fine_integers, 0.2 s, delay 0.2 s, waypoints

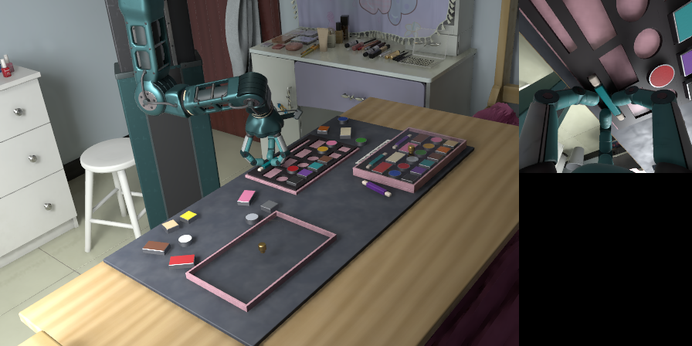R 156 225 21, 1 0 -100, 90 -44 0, 22, tips 0 -19 136, 17 10 136, -16 9 136. Base. Camera 1492 -46 730, -87 16 -47, 23 97 -10
15599,22527,2057,-26665,-16594,-116,2154,0,-1934,13639,1652,954,13641,-1627,940,13626,0,0,0

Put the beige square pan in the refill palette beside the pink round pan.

15599,22527,2657,-26666,-16593,-116,2323,0,-1991,13659,1712,973,13673,-1727,1040,13626,10,-1,2
